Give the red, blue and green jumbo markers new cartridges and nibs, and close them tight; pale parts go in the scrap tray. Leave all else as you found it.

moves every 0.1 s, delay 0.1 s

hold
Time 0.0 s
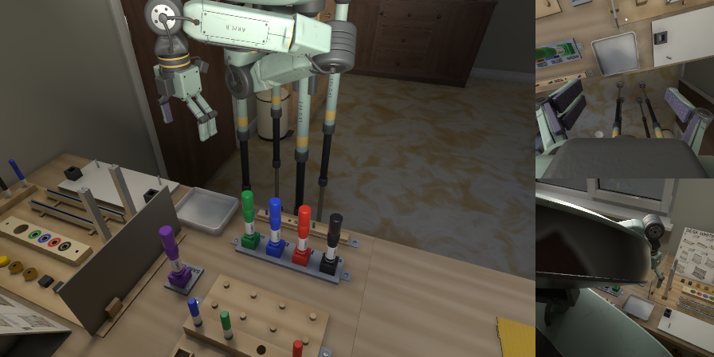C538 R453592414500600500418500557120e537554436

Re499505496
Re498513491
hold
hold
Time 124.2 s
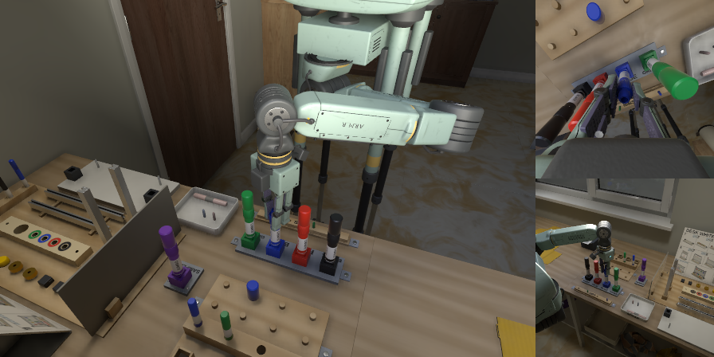C538 R503621371500600500433500574023e590578389

R501500500500452500500
R501500500500442500500e501478507
R500500500500443500500
R500500500500443500500
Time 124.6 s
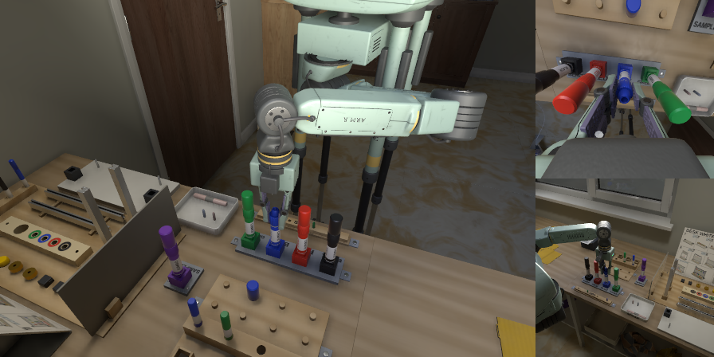C538 R503621371500600500400500508023e590571392

R500500500500441500500
R500500500501441500500
R500500500500442500500e500488505
R500500500500443500500e500494503
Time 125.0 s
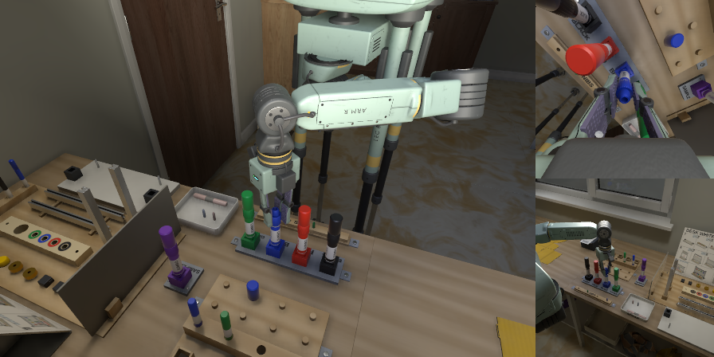C538 R503620371500600499429500429023e590563395

R500500500500441501500e501502500
R500500500500442501500e501501500
R499500500500441501500e501496502
R499500500500442501500e500499501
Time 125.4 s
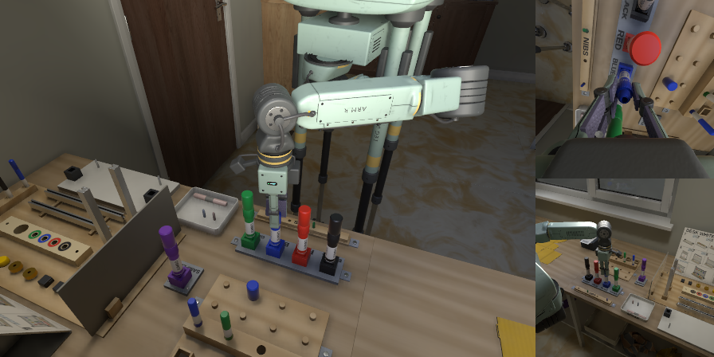C538 R503620371500600500507500400023e590562395

R499500500500441501500e500501500
R499500500500442501500e501503499
R499500500500442501500e502500501
R499500500499443501500e501502500
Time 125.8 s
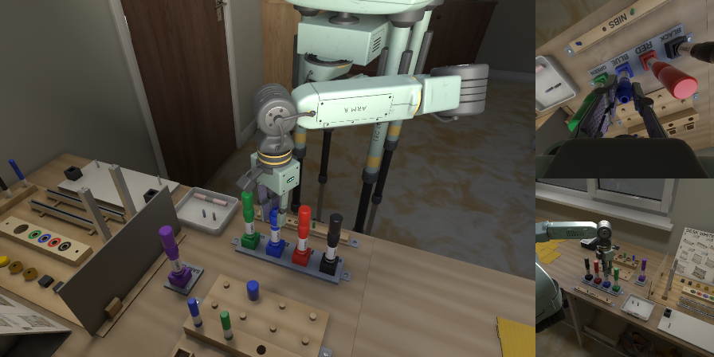C538 R503620371500600500581500442023e590562395

R499500499499443501500e502501501
R499500499500442501500e501502500
R499500499500441501500e500501500
R499500499499441500500e501503499
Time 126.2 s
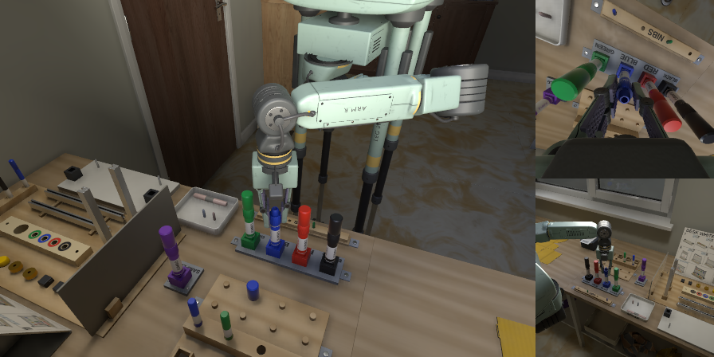C538 R503620372500600500594499534023e590562395

R500500499499441500500
R500500499499443501500e501500501
R500500499499446500510e501499501
R500500499499463500509
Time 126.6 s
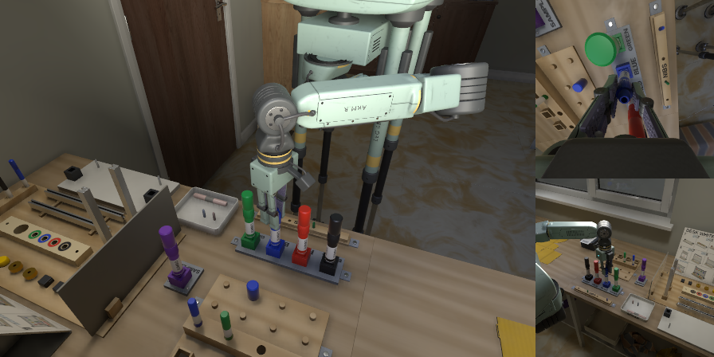C538 R503620371500600500548500588025e590562395

R500500500499487500500
R500500501500519500500
R500500500500545500500
R500500500500556500500
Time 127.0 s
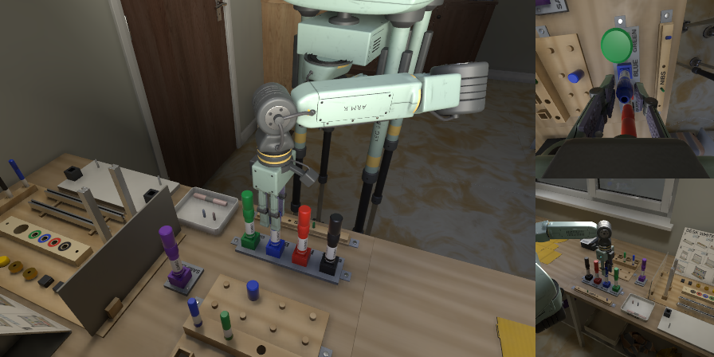C538 R503620371500600500563500577032e590564394

R500500500500558500500e500524491
R500500500500558500500
R500501499500559500500
R500501500500559500500e498507497
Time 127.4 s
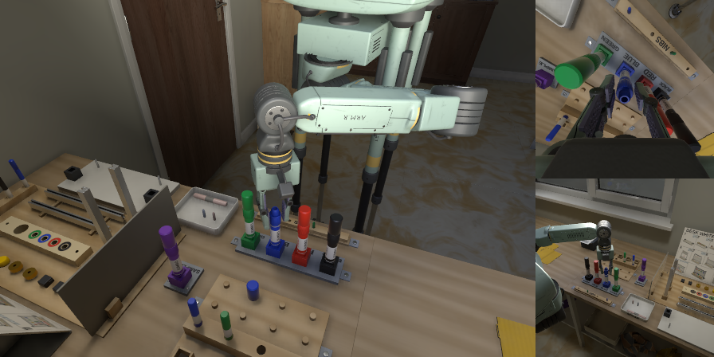C538 R503620371500600500600500502032e590573391

R500500500500557500500e501501500
R500500500500558500500
R500500500500559500500e500500500
R500500500500559500500
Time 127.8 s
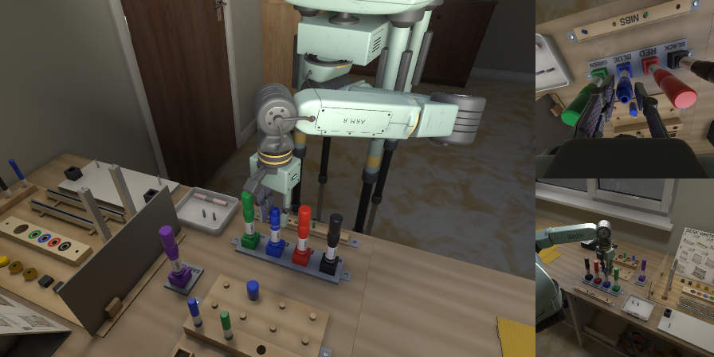C538 R503620371500600500566500425032e590574391

R500499500499558500500e501494502
R500501500500558500500e500497501
R500500500500558500500e500500500
R500500500500558500500e499499500
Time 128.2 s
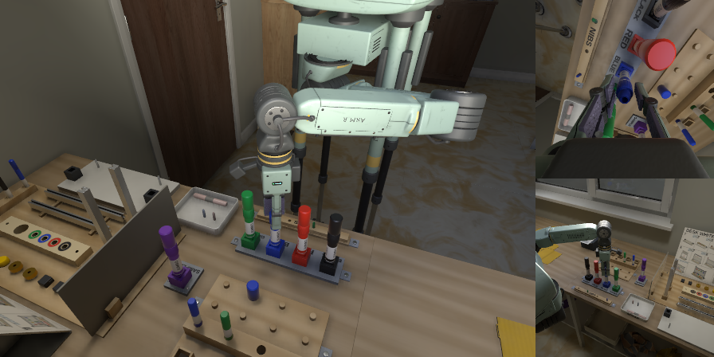C538 R503620371500600500477500403032e590574391

R500500500500558500500
R500500500500558500500e500500500
R500500500500558500500e501498501
R500500500499557500500e501498501
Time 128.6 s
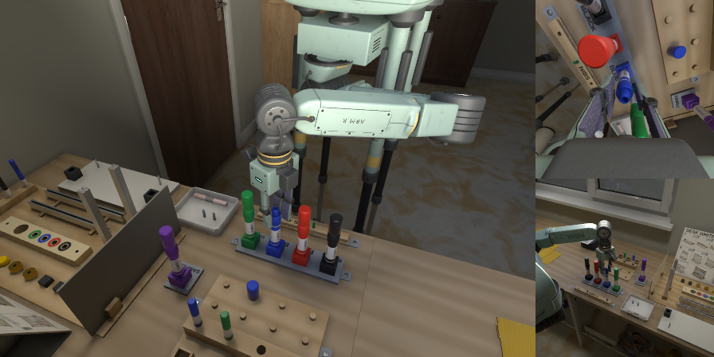C538 R503620371500600500411500454032e590573391

R500500500500557500500e501498501
R500500500500558500500
R500500500500559500500e499499500
R499500500500558500500e500499500
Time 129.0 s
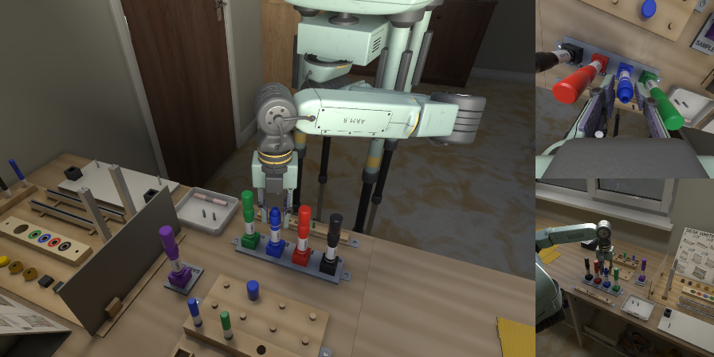C538 R503620371500600500407500538032e590574391

R500500500500555500468
R500501500500536500500
R500500500500517500500
R500499500500505500500
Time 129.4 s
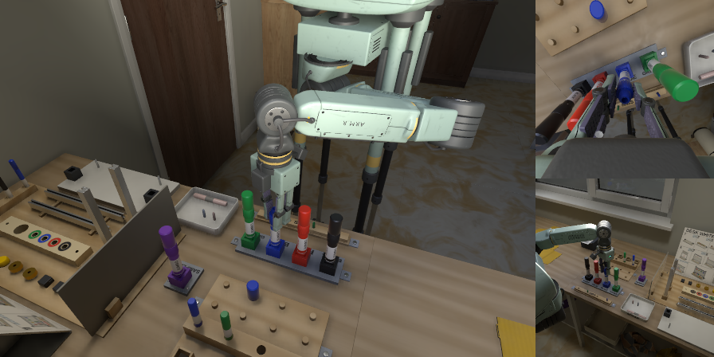C538 R503620371500600500432500574024e590577390

hold
hold
hold
hold
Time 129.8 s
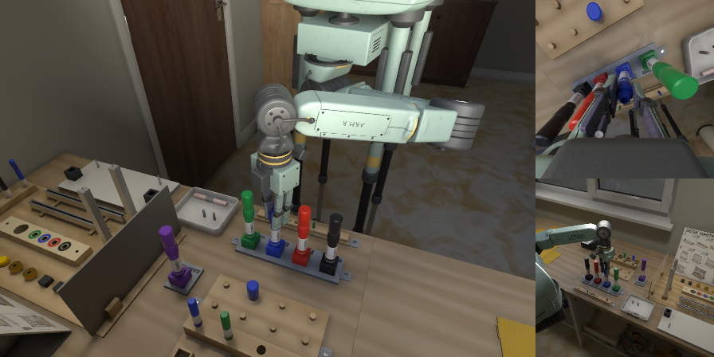C538 R503620371500600500433500574023e590577390

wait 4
R500498500500476500500
R500498500500452500500
R500498500500443500500e502476508
R500498501500442500500
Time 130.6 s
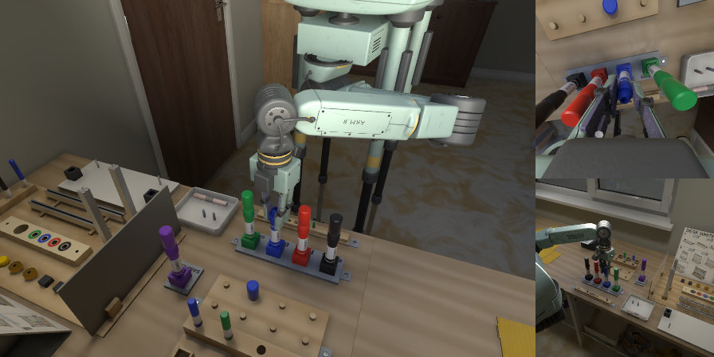C538 R503620371500600500404500528023e590571392

R500498501500441500500
R500498500500441500500
R500498500500441500500e500487505
R500498500500442500500e500495502
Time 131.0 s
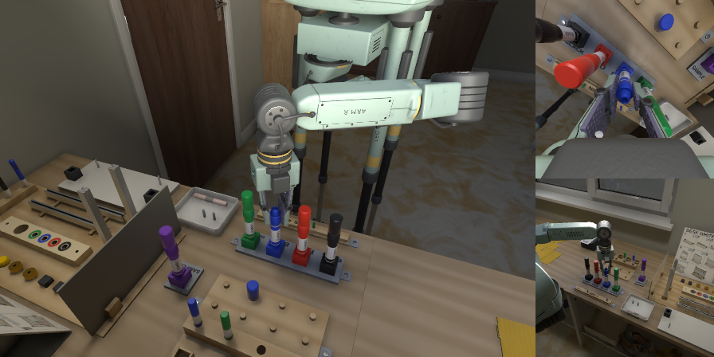C538 R503620371500600500417500445023e590563395

R500498500500441501500e500499501
R500498500500441501500e501500501
R500498500500441501500e502500501
R500498500500441501500e500500500
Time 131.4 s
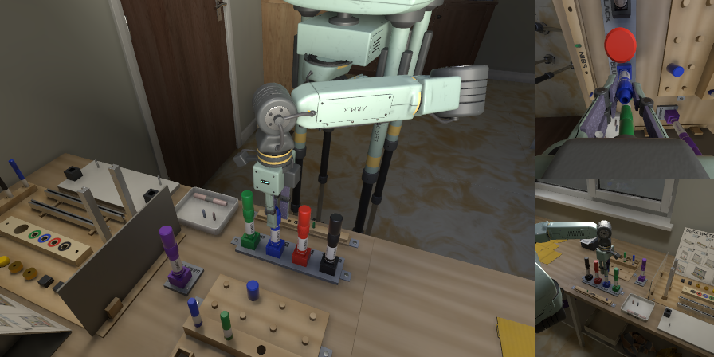C538 R503620371500600500477500403023e590563395

R499498500500441501500e500501500
R499498500500442501500e500501500
R499498500500442501500e500496502
R500498500499442501500e501499501
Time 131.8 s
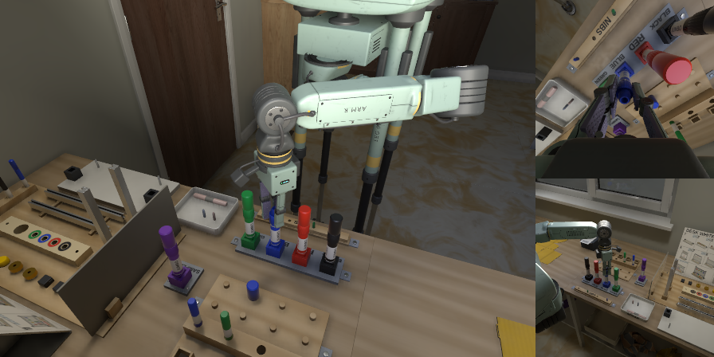C538 R503620371501600500567500426023e590562395

R500498500499441501500e501498502
R500498500500441501500e500502500
R500498500500440500500e500498501
R499498500499441500500e500500500
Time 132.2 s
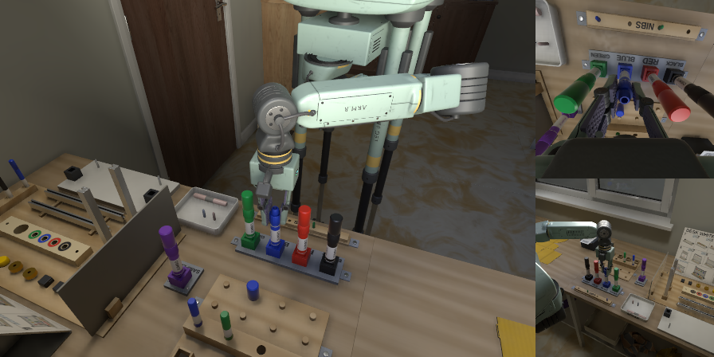C538 R503620371500600500600500504023e590562395

R500499500500441500500e500497501
R500501500500442500500e501502499
R501500500500441500500
R500500500500446500500e500501500
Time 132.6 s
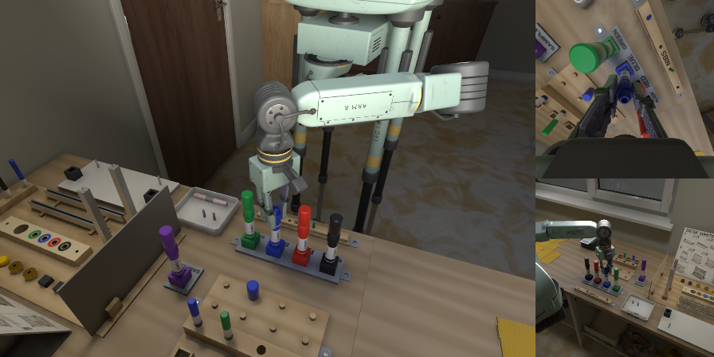C538 R503620371500600500561500579023e590560396

R500498500500466500500e500508497
R500497500
R500497500500498500500
hold
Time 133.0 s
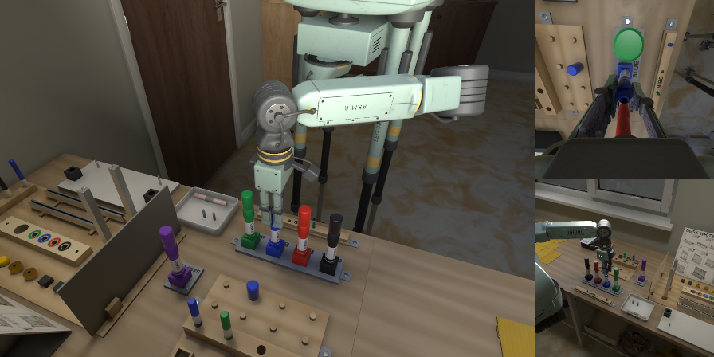C538 R503619371500600500534500594023e590562395

hold
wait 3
R500501500
hold
hold
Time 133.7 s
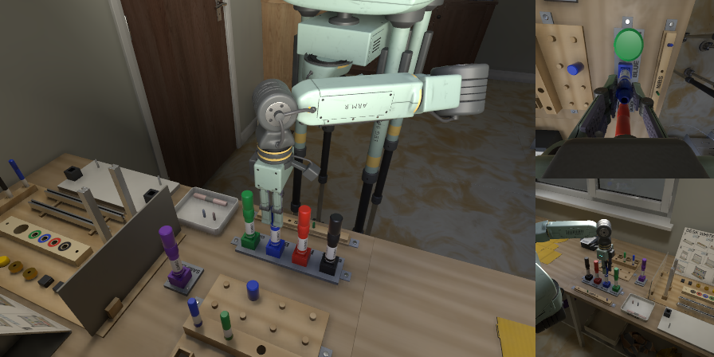C538 R503619371500600500534500594023e590562395

hold
R500493500500520500500
R500485500500541500500
R500482497500552500500
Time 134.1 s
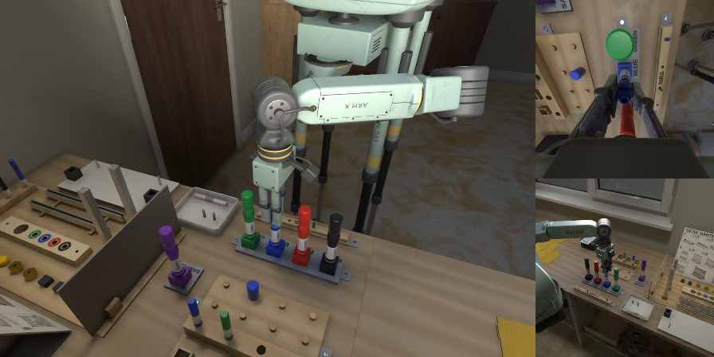C538 R503616371500600500560501580023e590564394

R501484492500556500500
R501487487500557499500e494518489
R501491483500557499500e493506493
R501495481500557500500e495502496
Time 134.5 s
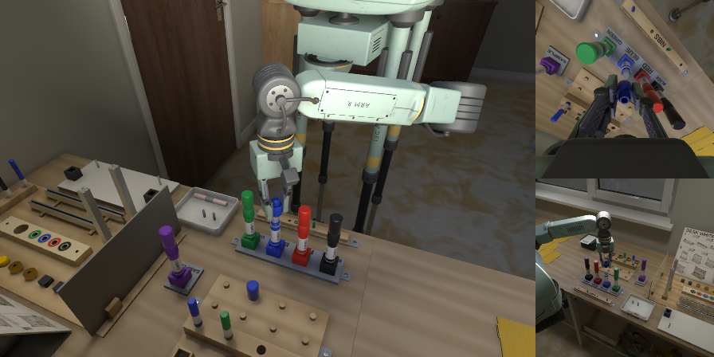C538 R503610365500600500600500499023e588569391

R502498481499557500500e497497499
R502502481499558500500e496499498
R501504480499557500500e497497499
R501506481500557500500e497501498
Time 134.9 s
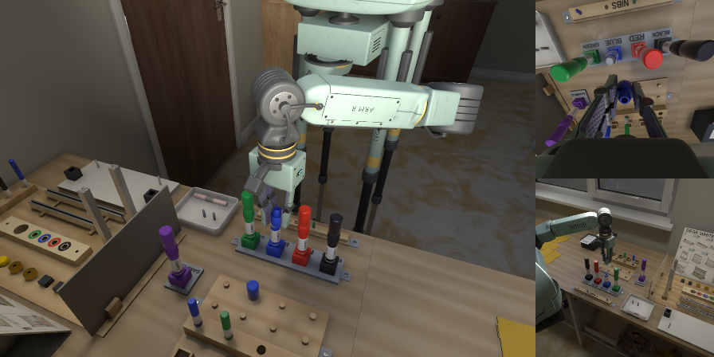C538 R504610358500600500573500432023e586569390

R502507482500558500500e497498499
R502509482500558500500e498505497
R501510483499558500500e497503497
R501512484499557500500e497504497
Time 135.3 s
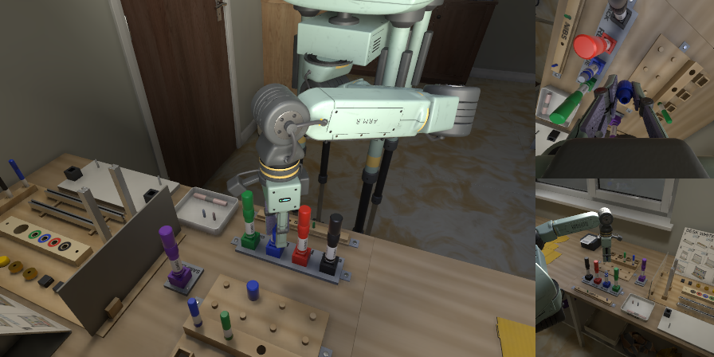C538 R505615349500600500485500401023e585570388

R501513485499558500500e498510496
R501514486500557500500
R501515487500557500500
R501516487500558500500e497510496
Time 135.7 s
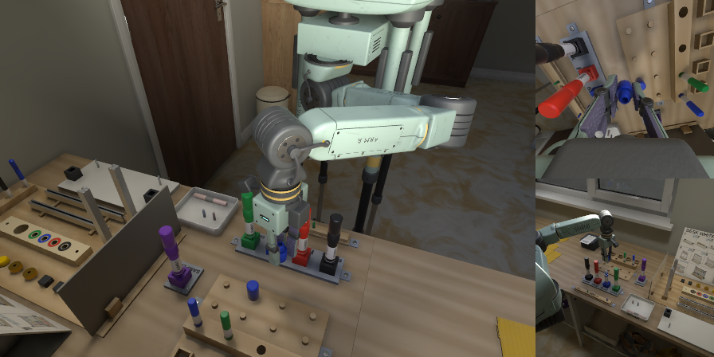C538 R505620344500600500422500437023e583576386

R501516488500557500500e499502499
R501516490499557500500e499506498
R501518491499556500500e499513497
R500523491500541500500
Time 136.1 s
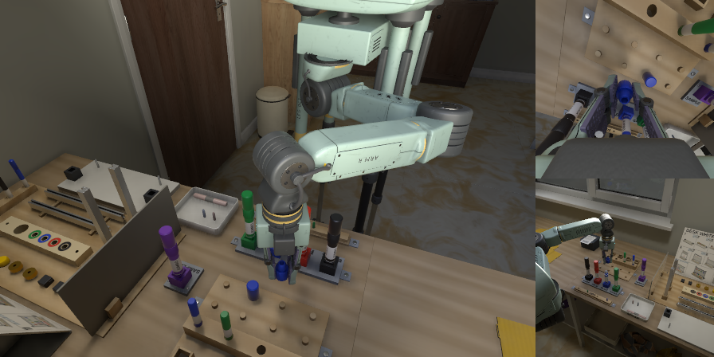C538 R506629339500600500403500523023e583579385

R501528491500525500500
R501534494500512500500
R501537496
R500529499
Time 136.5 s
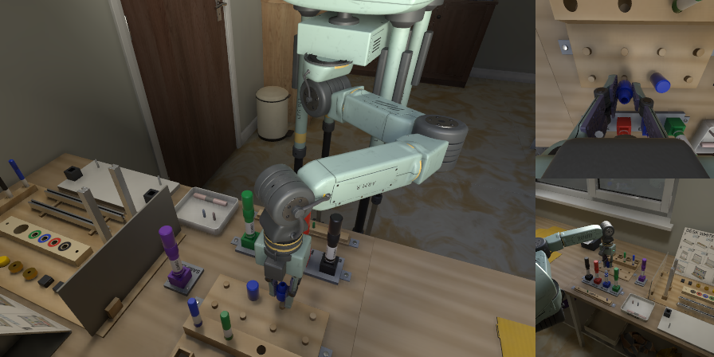C538 R506641337500600500408500538023e582587384

R500517500499500500513
R500506500
R500503500
hold
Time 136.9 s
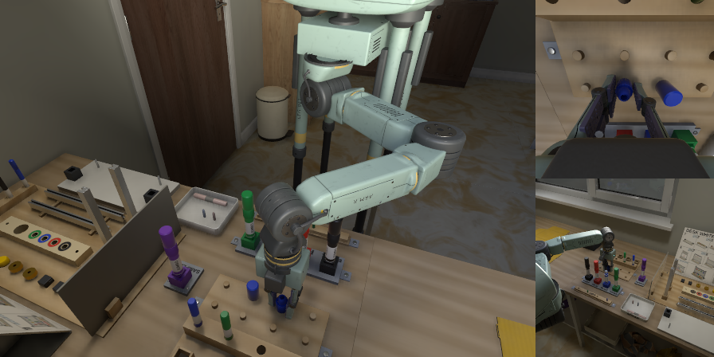C538 R506646336500600499408500538036e583589384

R500500500
hold
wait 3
R500489500
R500477501
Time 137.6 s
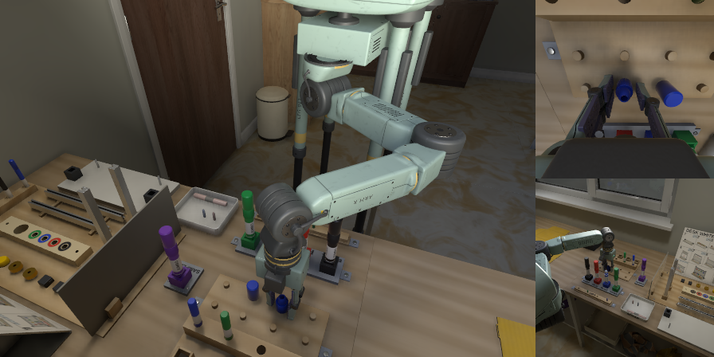C538 R506644336500600499408500538036e583588384

R500464504
R499457508501500500491
R498457520
R497462533500500500500
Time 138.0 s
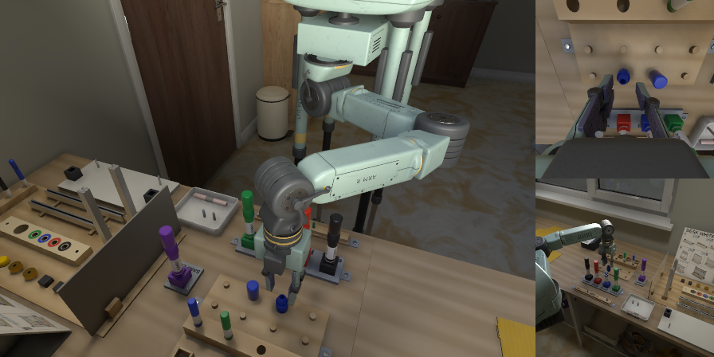C538 R505628341500600500408500538032e583580385

R497467542e512475512
R497473547e512469515
R496479548e511475514
R496484548e508484511
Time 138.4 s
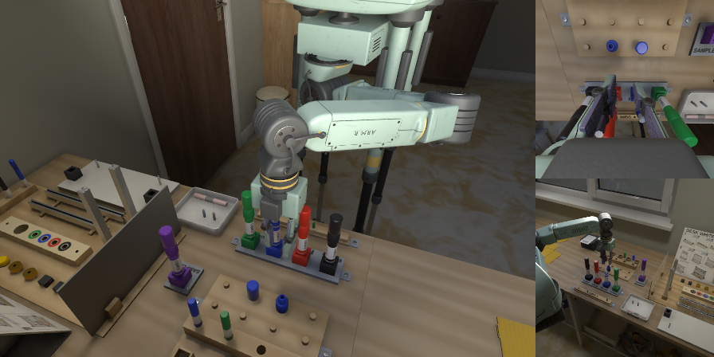C538 R504616357500600499408501538027e588568391

R497494537
R498504523
R498513512
R499518504
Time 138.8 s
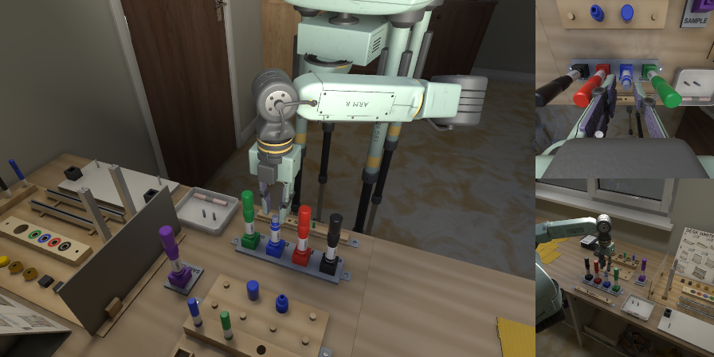C538 R503616371500600499408501538027e590567393

R500513500
hold
hold
R500500500500500500473
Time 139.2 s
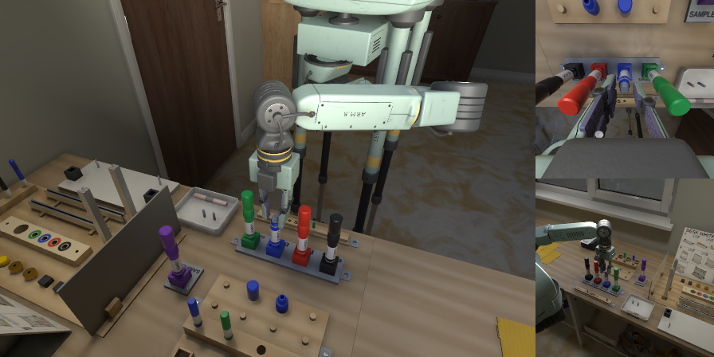C538 R503619371500600500408500538027e590569392

hold
hold
hold
hold
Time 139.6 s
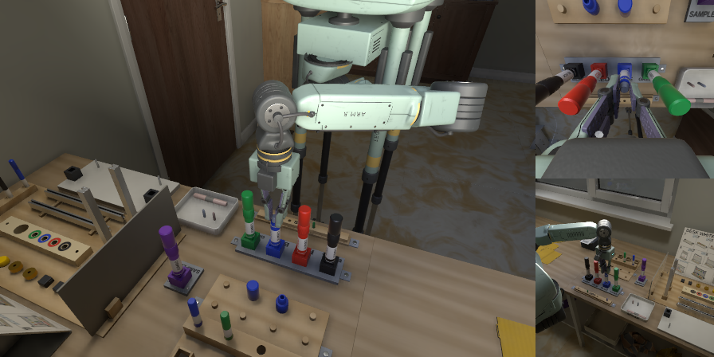C538 R503619371500600500408500538013e590569392

hold
hold
hold
R500499500
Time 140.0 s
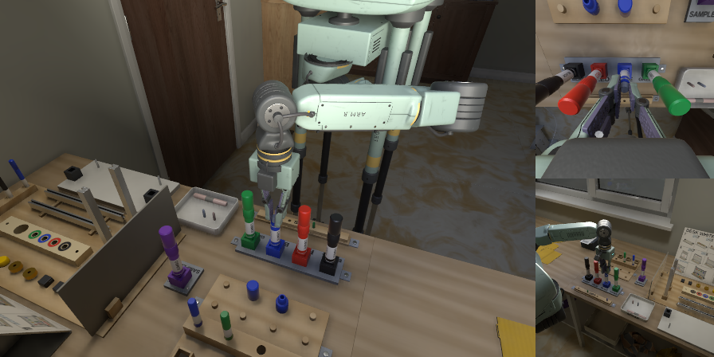C538 R503619371500600500408500538013e590569392

R500496500
R500493500
hold
hold
hold
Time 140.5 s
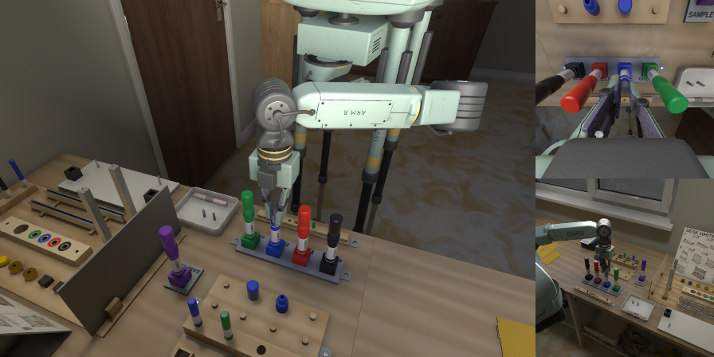C538 R503618371500600500408500538013e590569392

R500487500
R500476500
R500462500
R500449500
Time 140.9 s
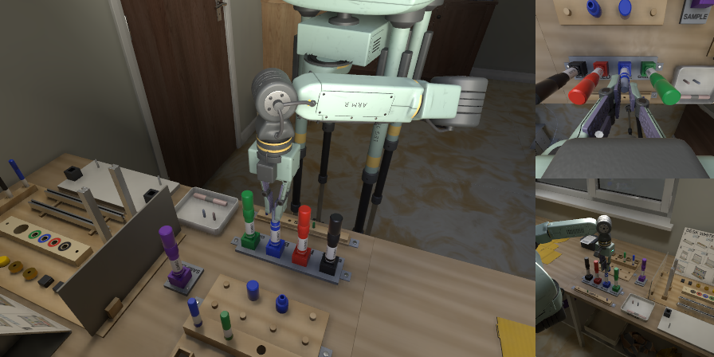C538 R503610371500600500408500538013e589565393

R500447501
R500455502500500501500
R497471508502500503500e499489504
R492486517503500506500e504498503
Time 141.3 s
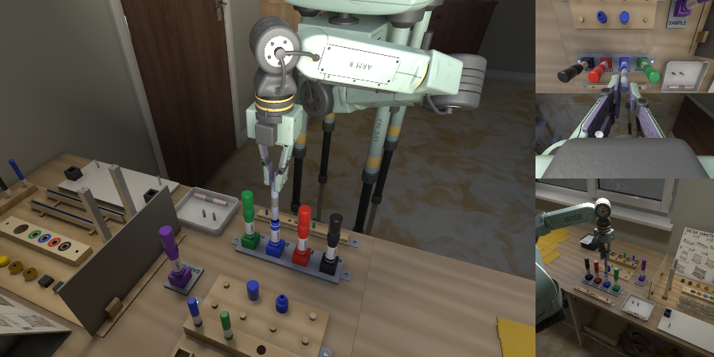C538 R502591374497600501408497538013e587558395

R485507528504500510500e509511501
R479517537506500513500e512521499
R475520539507500515500e511526497
R472522538507500516500e509529495
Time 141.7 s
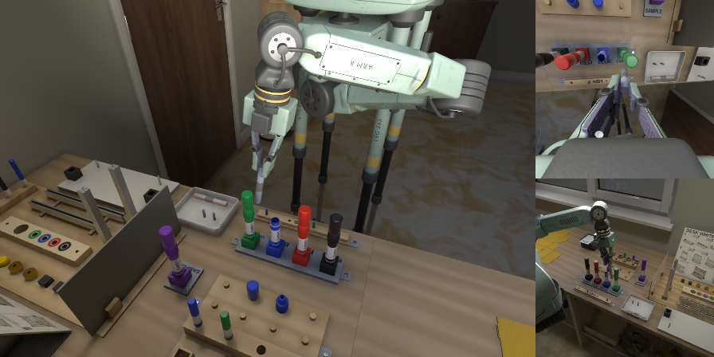C538 R494597387481598507410480537013e591564395

R470524535507500516500e506532493
R468525533507500516500e503534492
R466527531508500516500e499536491
R465529528507500516500e496537491
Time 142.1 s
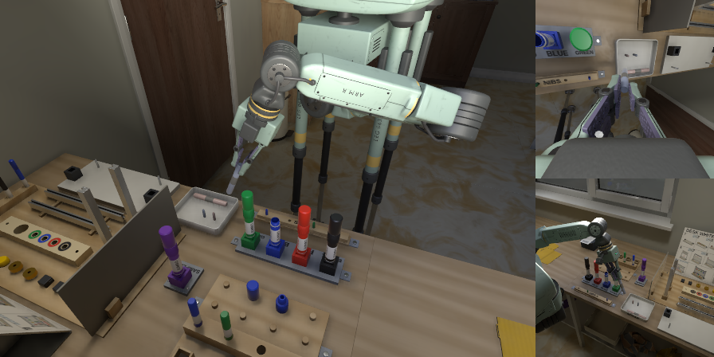C538 R481607401459590517417456534013e592578391

R464529524507500516500e494539491
R464529520507500515500e494537492
R469526514505500513500
R478521509504500510500
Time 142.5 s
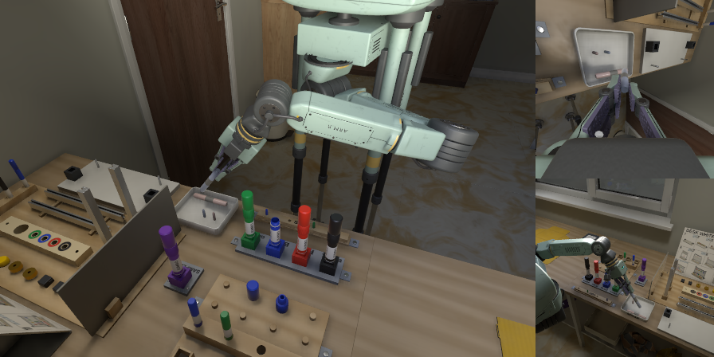C538 R465620410441577525429436529013e589592388

R489511504502500506500
hold
hold
R500500500
